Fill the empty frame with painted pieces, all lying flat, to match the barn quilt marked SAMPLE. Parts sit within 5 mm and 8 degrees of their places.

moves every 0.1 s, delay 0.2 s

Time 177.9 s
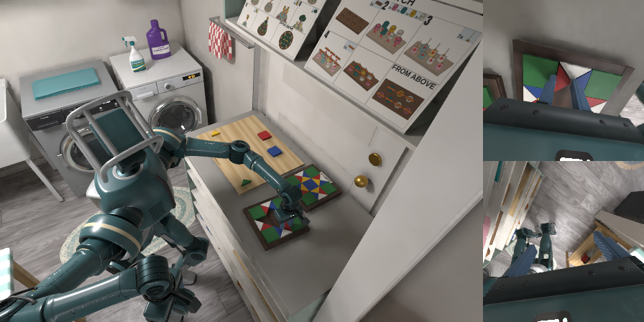C546 R455703307500600499481500402110e383666289 L547772409501600500409500458029e497716466

hold
hold
L501500500500500500504
hold
hold
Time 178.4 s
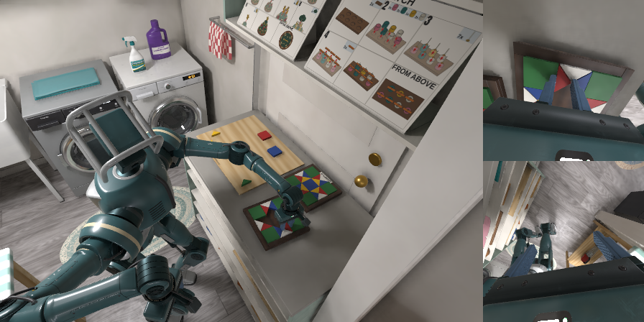C546 R455703307500600499481500402110e383666289 L547772409501600500409500458029e497716465

hold
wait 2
L500495500
L499490501
L495488510500498500500
L490489520500496500500
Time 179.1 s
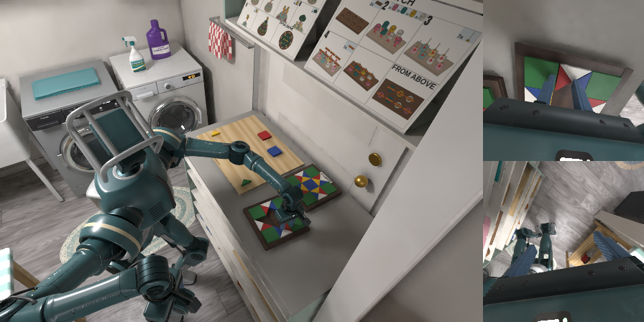C546 R455703307500600499481500402110e383666289 L548771409501600500409500459033e497716465

L484491533499495500500
L478493542500494500503
L475496549500494501500
L474499551500494501500
L474500552500494501500
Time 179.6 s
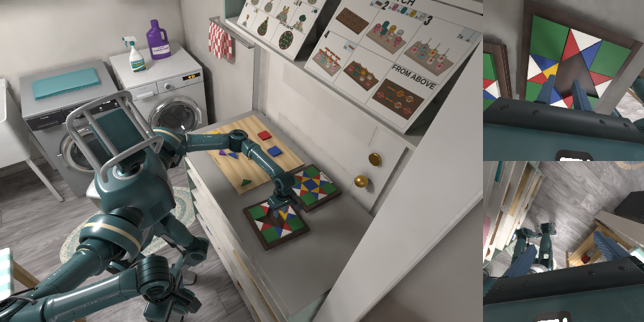C546 R455703307500600500481500402110e383666289 L540766424501600500413501451036e496714482

L474500552500494501500
L473501552500493501500
L473501553500493501500
L474500553500494501500
L474500552501494501500
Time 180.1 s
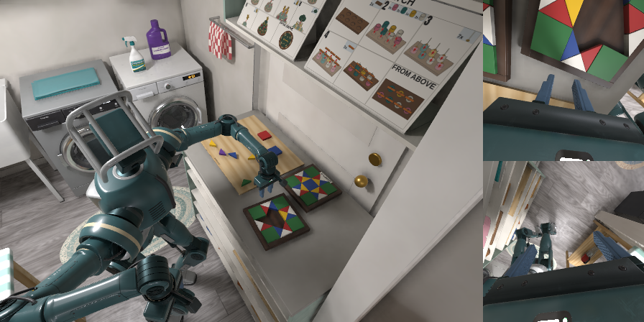C546 R455703307500600500481500402110e383666289 L526766451501600499419500442036e483714510

L474501552501494501500
L474501552500494501500
L474500552500494501500
L474499551500494500500
L474500551500494500500
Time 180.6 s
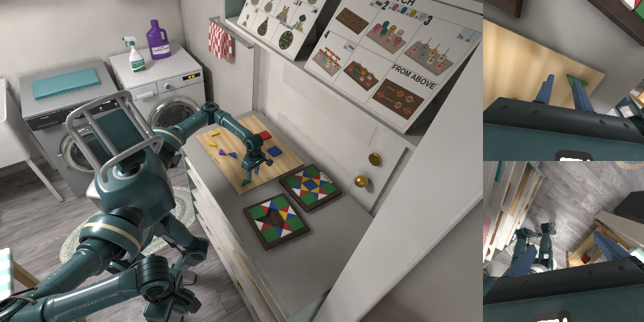C546 R455703307500600500481500402110e383666289 L513766479501600499426500433036e462712531

L474500552500494500500
L474501552500494501500
L474503551500494501500
L477507546500493500500e459492506
L480509540501494500500
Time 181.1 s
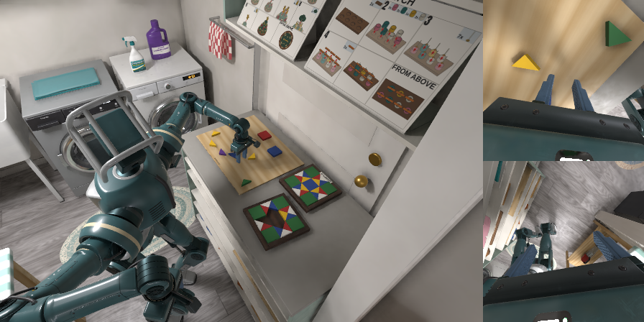C546 R455703307500600500481500402110e383666289 L499766506501600499434500425036e436705543

L485509529501495500500
L490508519500496501500
L495504510
L499502504500499500500
L500500500
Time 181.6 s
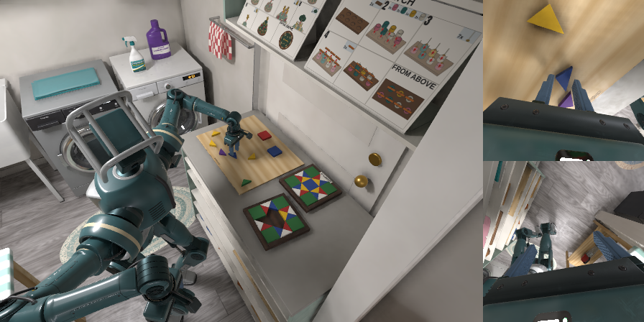C546 R455703307500600500481500402110e383666289 L491770523500600500441500419036e420701544

hold
hold
hold
L500503500
L500507500
L499509500
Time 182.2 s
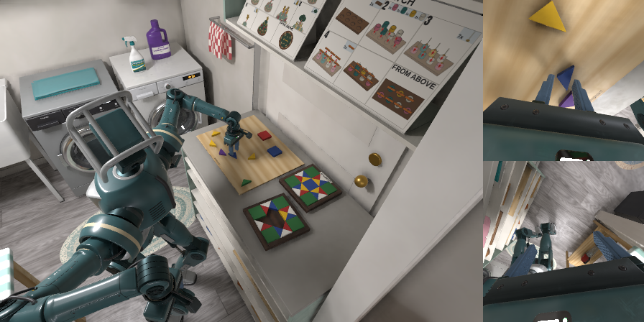C546 R455703307500600499481500402110e383666289 L491770523500600500441500419036e419701544

L500509500
L500506500
hold
hold
L500500500500500500491
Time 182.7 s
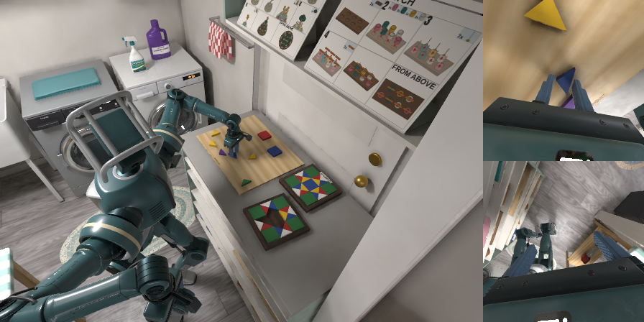C546 R455703307500600499481500402110e383666289 L491774523500600500441500419036e420701544

hold
hold
hold
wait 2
L500491499
L500484498500501500500
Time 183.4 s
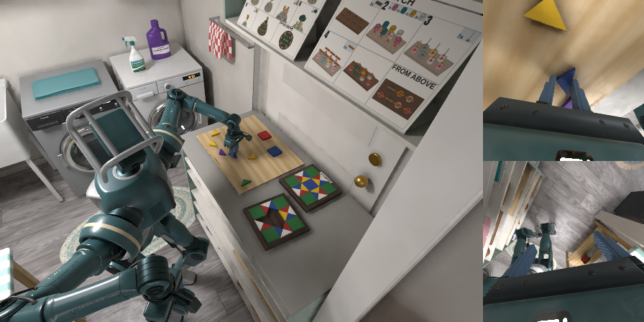C546 R455703307500600499481500402110e383666289 L491774523500600500441500419029e420701544

L502483493501506500500
L505487487500511500500
L508489477500516500500
L509489470500519501500
L511492465500520500500
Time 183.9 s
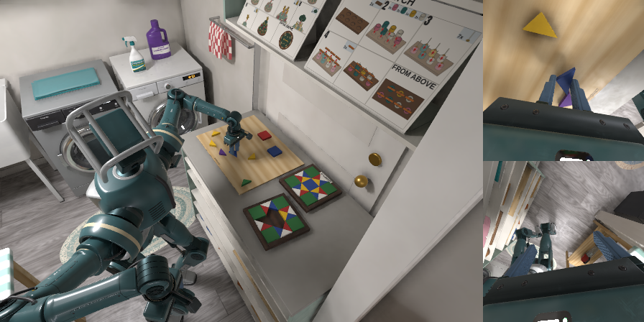C546 R455703307500600499481500402110e383666289 L492767519501600500433500426029e421701544

L512496464500519500500
L512499464500519500500
L512500463500520500500
L511500463499520500500
L511500463499520500500
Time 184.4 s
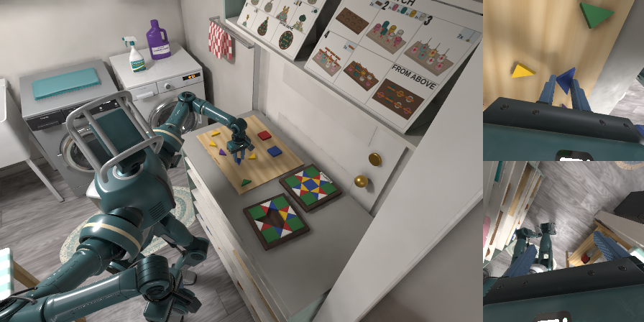C546 R455703307500600499481499402110e383666289 L498765501500600500411501454029e434705543

L512500464500520500500
L512500463500519500500
L512500463500519500500e534506485
L512500463500520500500e534505482
L512500464500520500500e533503481
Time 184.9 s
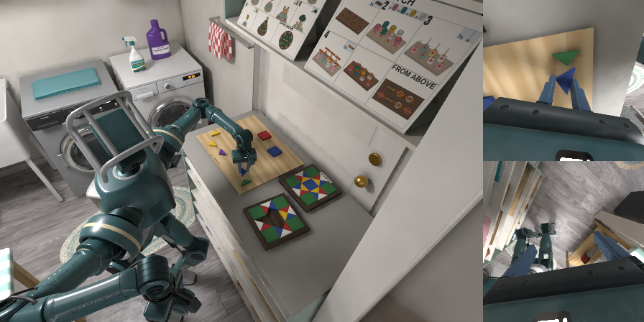C546 R455703307500600499481499402110e383666289 L504765481500600500401500489029e451710538

L511501463499519500500e532504478
L512500463499519500500e531507476
L511500463500520500500e529506476
L511500464500520500500
L512499464500520500500
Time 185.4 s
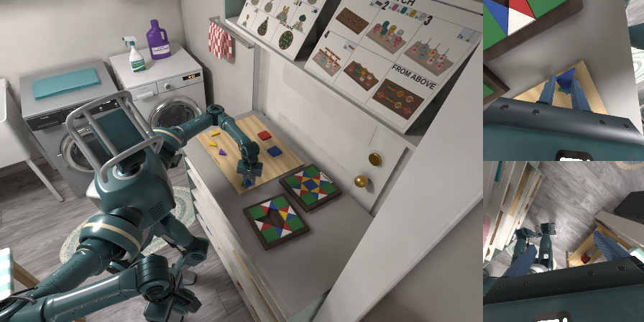C546 R455703307500600499481499402110e383666290 L510765461500600500403500525029e469712527

L512500463500519500500
L512500463499519499500
L512500463499520499500
L511501463500520500500
L511503463500520500500
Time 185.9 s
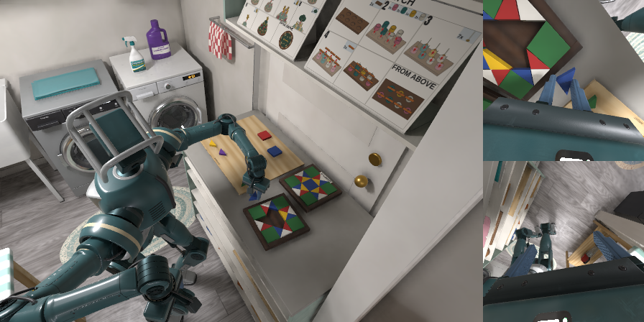C546 R455703307500600499481499402110e383666289 L516765442500600500419500558029e483714512

L512505464500519500500
L511507468499519500500
L509508472499519500500
L506507479500517500500
L504505486500513499500
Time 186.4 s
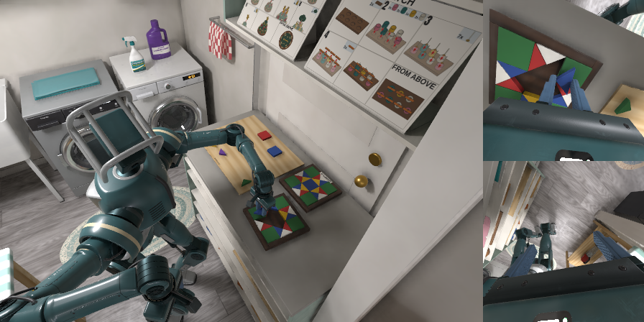C546 R455703307500600499481499402110e383666290 L522767423500600500444500583029e492716494

L502503493500507499500
hold
hold
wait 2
L501502500499499500500
L501504500
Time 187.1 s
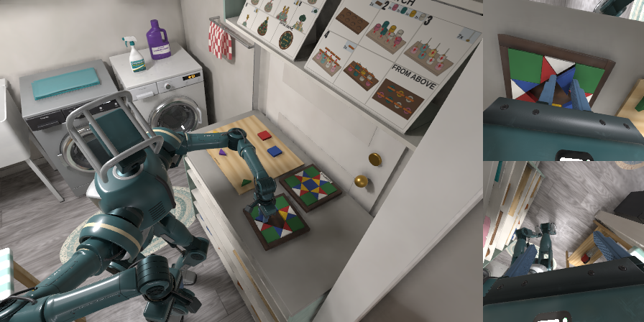C546 R455703307500600499481500402110e383666289 L523769418500600500458500591029e494716488

L500506500
L500506500
L499506500
L497504500
L495502500
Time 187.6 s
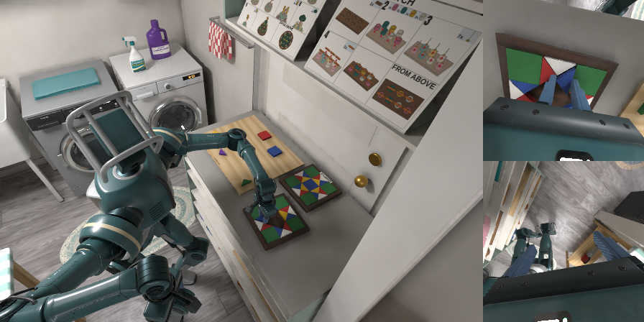C546 R455703307500600499481500402110e383666289 L523771418500600499457501590029e494718488

hold
hold
hold
L500500500500500500504
hold
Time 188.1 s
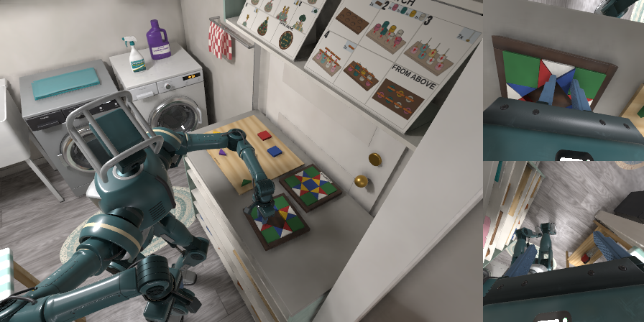C546 R455703307500600499481500402110e383666289 L522772418500600499457501590029e493718488

hold
hold
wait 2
L500495499
L499490501
L495488509500495500500
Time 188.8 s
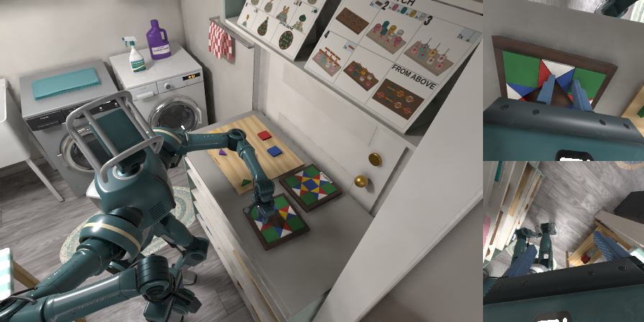C546 R455703307500600499481500402110e383666289 L522772418500600499457501590033e493718488

L490489520500489500503
L484490533500485500500
L479492543500483500500
L475496549500481501500
L473499552500481501500
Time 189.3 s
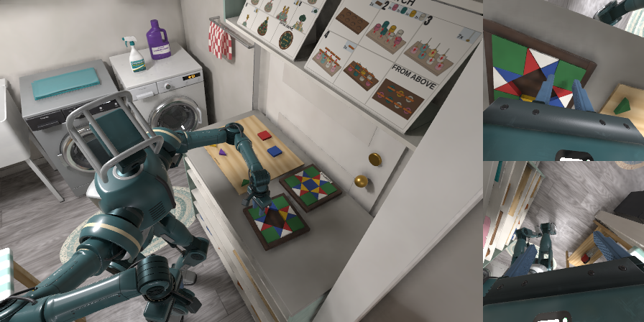C546 R455703307500600500481500402110e383666289 L517766428501600499443501582036e491716497

L473501552501481501500
L473500552501481501500
L474500552500481501500
L473500553500481501500
L473500553500481500500
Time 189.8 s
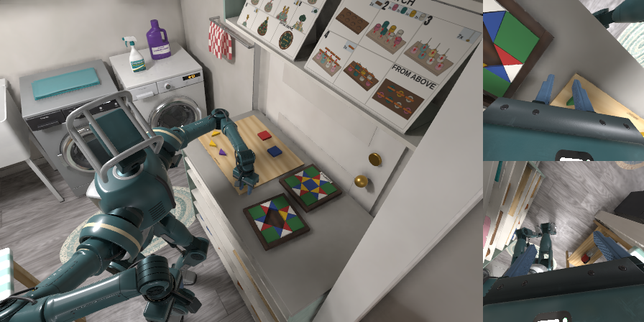C546 R455703307500600500481500402110e383666289 L503766455501600499419501558036e474714522

L474500552501482500500
L474500552501482501500
L474501552500481501500
L473500552500481501500
L473500552500482500500e436484507
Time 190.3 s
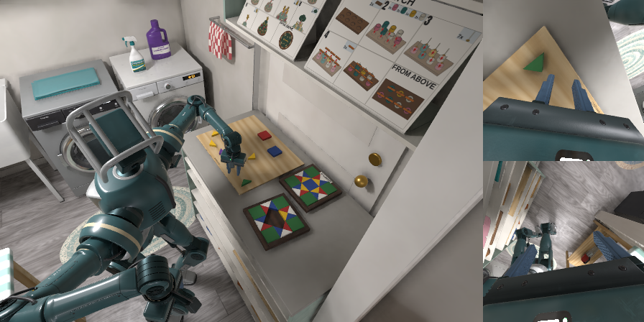C546 R455703307500600500481500402110e383666289 L489766483500600500404500527036e444708540

L473500552500481500500e437487501
L474500551500481500500e442487496
L474500552501481501500e447488493
L474500552501482501500
L474501551500482500500
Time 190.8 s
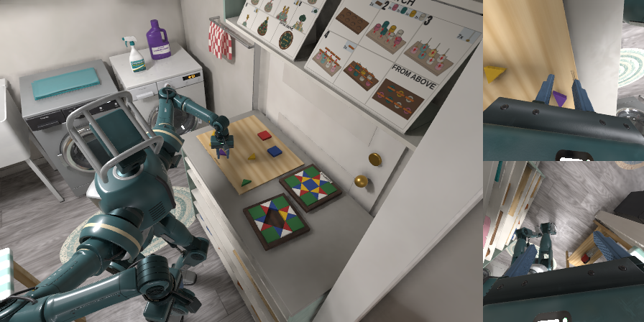C546 R455703307500600499481500402110e383666290 L476766511501600499400501493036e411699543

L474503551500481500500
L476506547500481500500e474497489
L480509540501482501500e480499492
L485510529501485500500
L490508519501488500500
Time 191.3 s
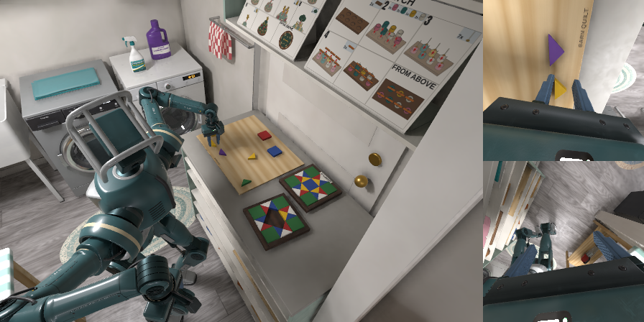C546 R455703307500600500481500402110e383666289 L462768537500600499409500460036e390695537

L495504510500493500500
hold
hold
hold
hold
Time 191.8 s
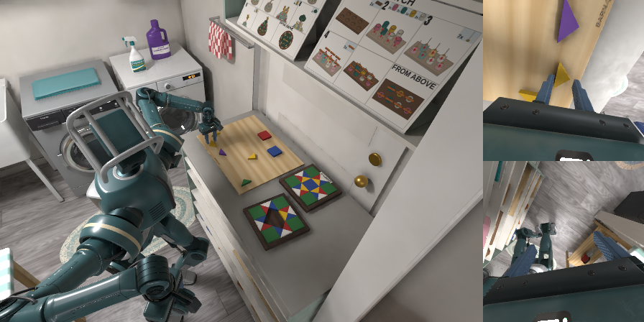C546 R455703307500600499481500402110e383666290 L459770544500600499415500447036e387695536

L501502500501500500500
L501506500
L501508500
L501509500
L500506500
hold
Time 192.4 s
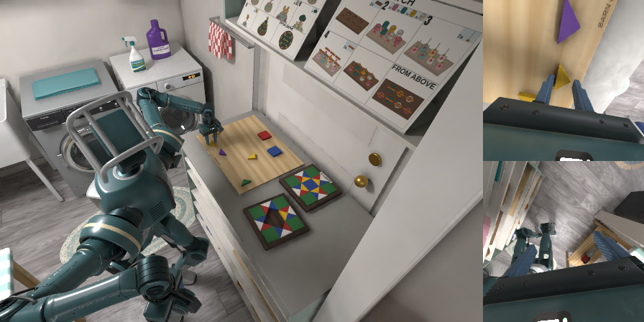C546 R455703307500600499481500402110e383666290 L459773544500600500415500447036e388695536

hold
L500500500500500500491
hold
hold
hold
hold
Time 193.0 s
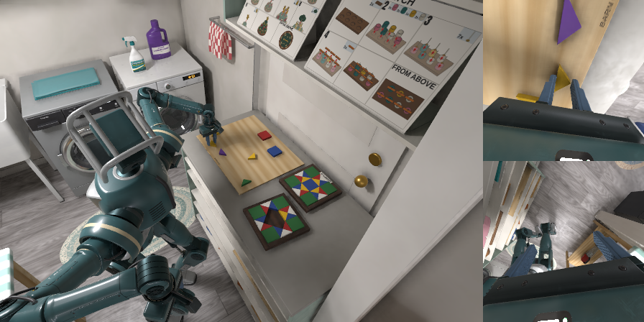C546 R455703307500600499481500402110e383666290 L459774544500600500415500447029e388695536

hold
L500492500
L501484498
L504482491
L510484481500501501500e505501503
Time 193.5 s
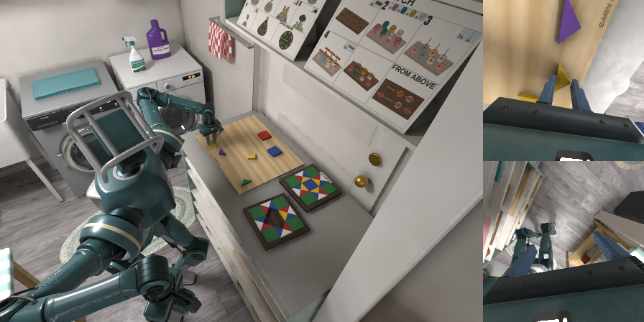C546 R455703307500600499481499402110e383666290 L459772544500600500415501447029e388695536

L517487470e513504507
L522490461500501500500
L525494455500501500500
L526498453500502500500
L526500452
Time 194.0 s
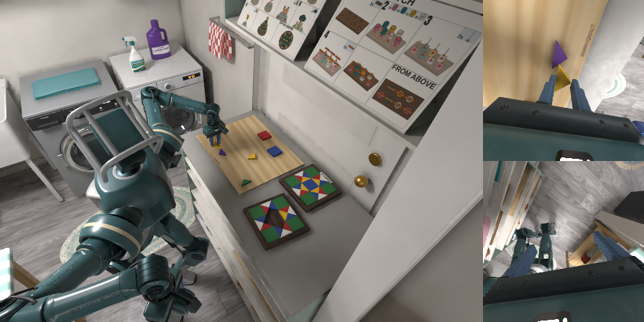C546 R455703307500600499481499402110e383666289 L467764530500600501415500448029e392695538

L526500451500501500500
L526500451500501500500
L526500452
L527500452500502500500
L527500452
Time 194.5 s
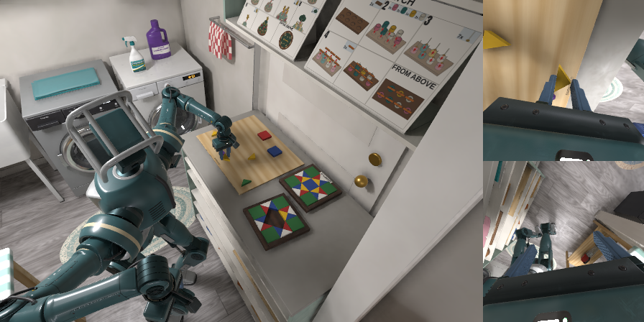C546 R455703307500600499481499402110e383666289 L481764504500600501413500450029e415699544

L527501452
L526501451499501499500
L526500451499502499500e557514478
L527499452
L527499452500501500500
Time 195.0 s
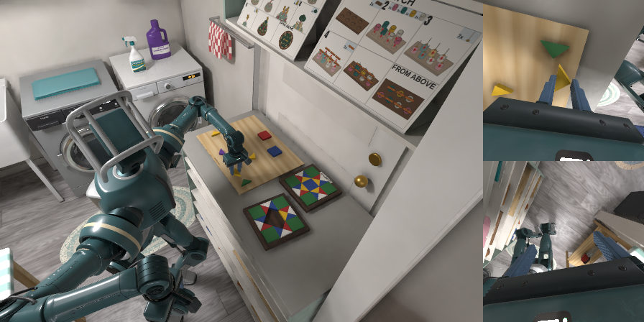C546 R455703307500600499481499402110e383666289 L494765478500600500412500452029e446708539

L526500452500501500500
L526500452500502499500
L526500452
L526501451
L527501451500501500500
